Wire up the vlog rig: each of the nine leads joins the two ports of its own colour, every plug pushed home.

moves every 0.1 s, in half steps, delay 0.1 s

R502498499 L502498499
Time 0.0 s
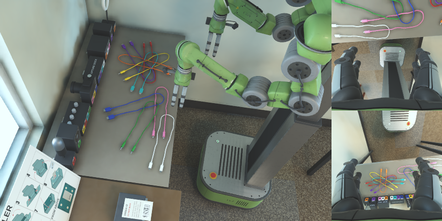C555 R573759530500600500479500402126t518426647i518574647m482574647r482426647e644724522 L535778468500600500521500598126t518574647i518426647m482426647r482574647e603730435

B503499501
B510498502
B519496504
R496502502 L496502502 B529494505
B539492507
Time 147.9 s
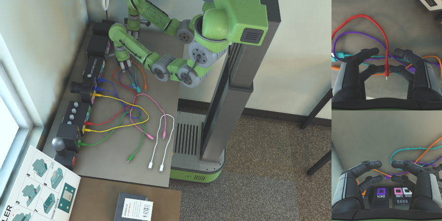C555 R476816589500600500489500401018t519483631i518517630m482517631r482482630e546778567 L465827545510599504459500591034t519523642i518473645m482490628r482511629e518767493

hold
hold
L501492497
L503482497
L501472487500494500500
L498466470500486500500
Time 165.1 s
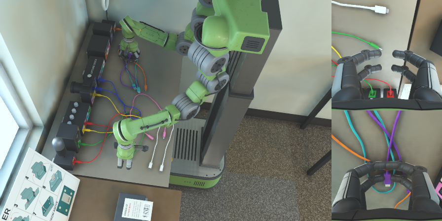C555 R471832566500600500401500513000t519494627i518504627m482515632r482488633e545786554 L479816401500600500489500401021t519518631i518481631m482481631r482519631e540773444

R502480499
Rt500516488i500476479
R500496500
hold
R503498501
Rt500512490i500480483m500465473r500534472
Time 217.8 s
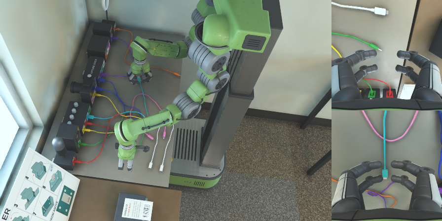C555 R489826519499600500404499473017t518484631i518516630m482517630r482483630e557786549 L480816400500600500489500401040t518528631i518472631m482472630r482528630e541772445

R503504501
hold
hold
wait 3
R502498504
hold
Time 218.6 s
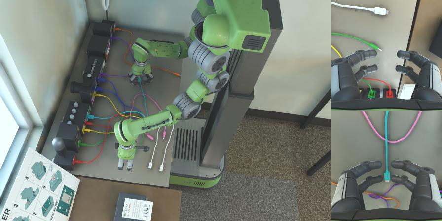C555 R489827519500600500404500473017t518484631i518516630m482517630r482483630e557786549 L480816400500600500489500401040t518528631i518472631m482472630r482528630e541772445

hold
R503500501
hold
R503502501
R502506499
R502514499
R502522499500498500500
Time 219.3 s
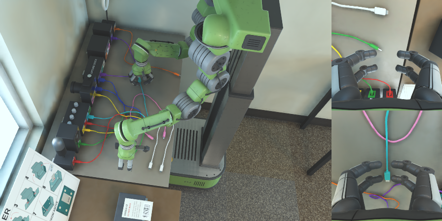C555 R489828519500600500404500473017t518484631i518516630m482517630r482483630e557786549 L480816400500600500489500401040t518528631i518472631m482472630r482528630e541772445

R504528498
R503530501
R503526501500500500500
R503518501
R501508502
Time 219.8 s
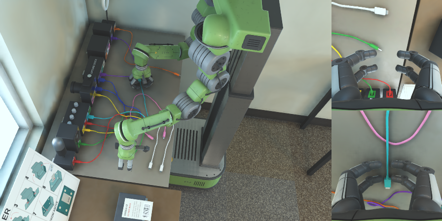C555 R489834519500600500404500472017t518484631i518516630m482517630r482483630e559786549 L480816400500600500489500401040t518528631i518472631m482472630r482528630e541772445

R501502502
hold
hold
R501502502t500504500i500495500m500495500r500505500
hold
R503502501t500504500
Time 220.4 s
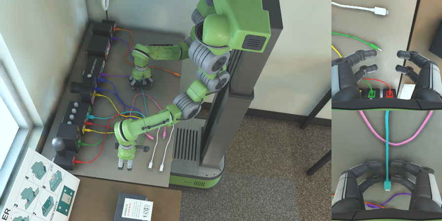C555 R489835519500600500404500472011t518487630i518513630m482513630r482486630e559786549 L480816400500600500489500401040t518528631i518472631m482472630r482528630e541772445

Rt500503500i500496500m500496500r500504500
R503502501t500503501i500496501m500496501r500504501
Rt500503501i500496501m500496501r500504501
Rt500503500i500496500m500496500r500504500
Rt500504500i500495500m500500501r500499500
